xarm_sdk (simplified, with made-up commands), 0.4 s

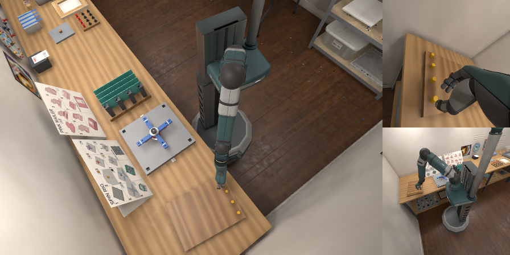R 517 -290 878, 0 0 -100, 83 -56 0, 29, tips 16 25 124, 24 68 125, 7 69 125. Base. Camera 728 -453 2100, -41 10 -90, 40 91 -8
arm.set_servo_cartesian([517.5, -290.3, 877.8, -179.9, 0.1, 56.1])
arm.set_gripper_position(257)
arm.move_thumb(15.6, 24.7, 123.9)
arm.move_index(24.1, 68.4, 125.4)
arm.move_middle(6.5, 69.1, 125.0)
base.move(0.0, 0.0, 0.0)

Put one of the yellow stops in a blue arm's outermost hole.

arm.set_servo_cartesian([518.2, -290.9, 845.7, -179.9, 0.1, 56.1])
arm.set_gripper_position(258)
arm.move_index(24.2, 68.3, 125.5)
arm.move_middle(6.5, 69.4, 125.0)
